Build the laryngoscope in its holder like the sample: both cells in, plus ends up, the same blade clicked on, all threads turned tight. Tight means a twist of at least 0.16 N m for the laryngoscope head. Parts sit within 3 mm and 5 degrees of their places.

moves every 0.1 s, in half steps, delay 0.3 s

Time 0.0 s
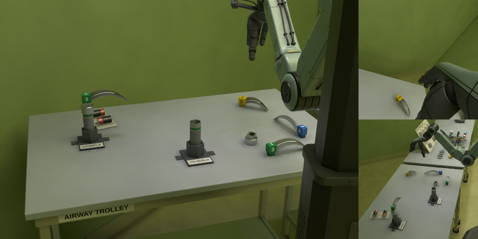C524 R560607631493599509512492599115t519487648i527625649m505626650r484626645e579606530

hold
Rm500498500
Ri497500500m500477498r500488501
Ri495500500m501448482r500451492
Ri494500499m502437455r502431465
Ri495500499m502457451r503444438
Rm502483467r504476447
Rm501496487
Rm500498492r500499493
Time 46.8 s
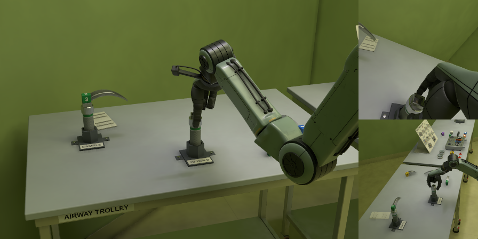C524 R512641567488599499493500600028t519523648i520589650m508552588r486548578e572625478

R496500498510428485500
R497502497512428486500
R499500496513428491500
R500500497514426492500
R501500499513426493500
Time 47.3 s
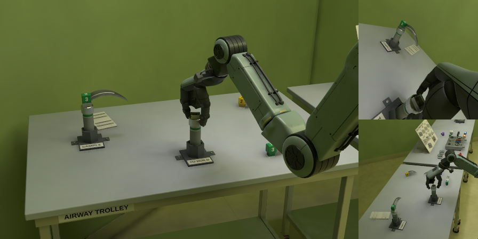C524 R511641567504600504430500571028t519523648i520589650m508552590r486548580e574624483

R502500496513426496500
R503502497513426499500
R504500499511424500500
R504500499507422502500
R506500500504420502500
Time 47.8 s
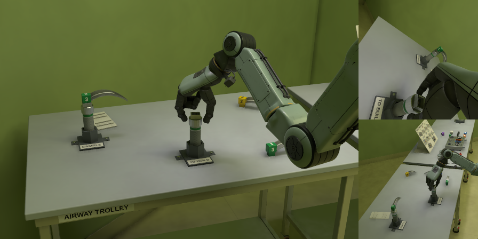C524 R511641567503598519401500515028t519523648i520589650m508552590r486548580e575622488

R504500502501424501500
R503500503499434499500i500499500
R501500501499458499500t501504500i500496500
R501502499499484499500i500495500
Ri500495500
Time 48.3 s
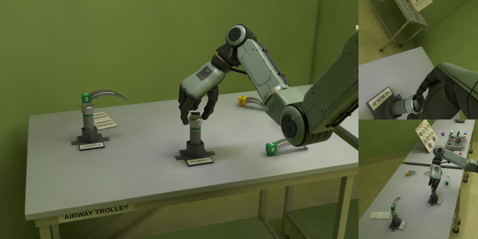C524 R511641567485596522417500444028t519523648i520589650m508552590r486548580e574613501

Rt500503500i500495500
Ri500495500
Ri500496499m499500499
R499500501500502500500t501509499i502490498m500500497r500500497
R500500500500522500500t501515497i502485496m500500496r500500496
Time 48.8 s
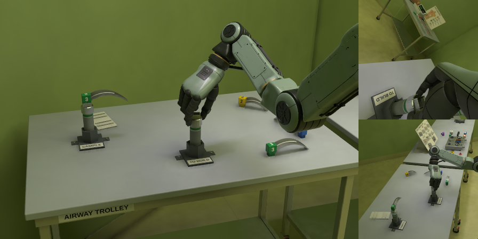C524 R512641567482597518429500429021t519527648i520583650m508552590r486548580e572609505

R499500499500548500500t501516497i502485496m500500496
R497500497499568499500t502517496i502483496m500500496r500500497
R496500498499578499500m500500496r500500497
R496500501496580498500m500500496r500500497
R496500501492578500500m500500496r500501497
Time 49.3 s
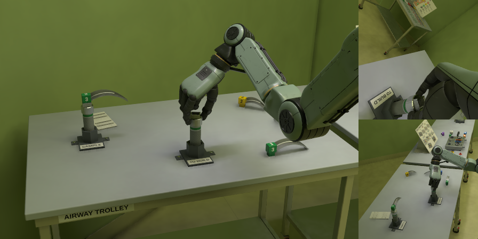C524 R512641567489597522410500456019t519528648i520581650m508552584r486549575e574615498

R497500503490576501500m500500496r500501497
R500500503489574502500
R500500503486574505500m500501497r500501497
R500500503484574506500
R501500504486572508500
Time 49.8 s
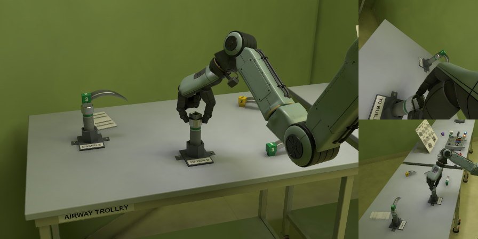C524 R511641567504598517402500522019t519529648i520581650m508552578r486549571e575621488

R503500503488572511500m500501499r500502499
R504500502488574514500
R503500500490572515500
R504502499492572515500
R504502499495572515500
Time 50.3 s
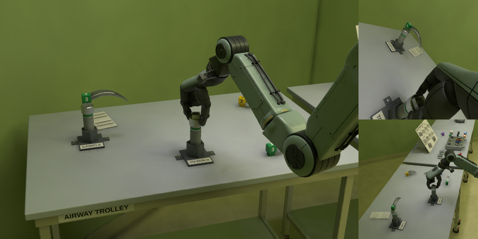C524 R512641567500600501440500580020t519529648i520581650m508554576r486552568e574624482

R503502497498570515500
R502502496499570514500
R502502496501572513500
R500502494502574511500
R500502494502576509500
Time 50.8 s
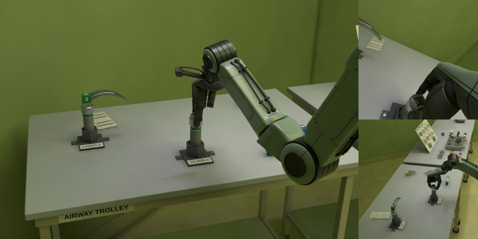C524 R512641567484599501505499600020t519529648i520581650m508554575r486552568e572626477

R497502494503578506500
R496502496501576504500
R494502497501568501500
R497500497499550499500t501508498i501491498
R499500499499524499500t500501500i500499500
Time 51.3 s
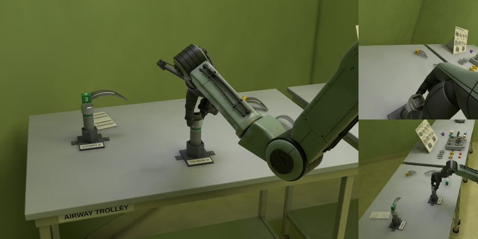C524 R512641567482597518570500572020t519529648i520581650m508554575r486552568e563623477

R500498500t500499500i500501500
hold
R500500500499484501500i500501500
R501500501497458500500t500499500
R503500503499438499500t500495500i499505500m500500501r500500501
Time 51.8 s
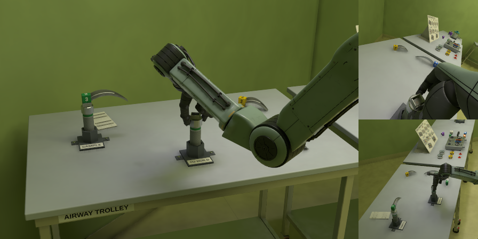C524 R512641567488596523588500548023t518527648i520583650m508554575r486552568e554617481

R503500503497428497500i500506499m500499506r500498505
R503500503496424496500t501498500m500499507r500499506
R500498506496424493500i500501500m500500507r500499506
R500500506498424491500m500500507r500499506
R498500504500426489500m500499506r500498505
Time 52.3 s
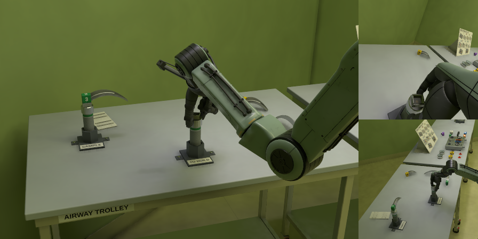C524 R512641567480598510548500588029t519523648i520589650m508553581r486551572e566624476

R497498503501428486500m500500503
R496500501502428485500m500500502r500499502
R496500501505426485500
R496500501506426483500
R497498500508428485500
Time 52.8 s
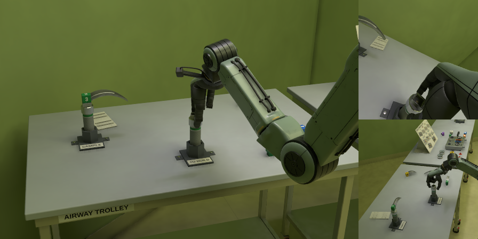C524 R512641567489599499486500599029t519523648i519589650m508553588r486549579e572625477

R497500497510428488500
R497500494513428488500
R499500496515428489500
R500500497513426493500
R501500499513426496500
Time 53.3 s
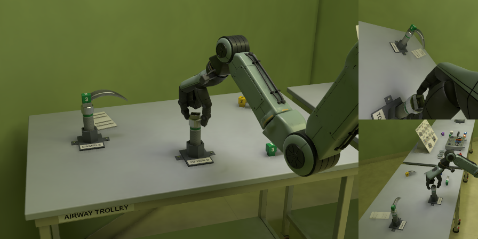C524 R511641567505600507421500561029t519523648i519589650m508553589r486548580e574624483

R503502497511426498500
R503502497511426500500
R504500499510422502500
R504500499507420502500
R504500502503422500500
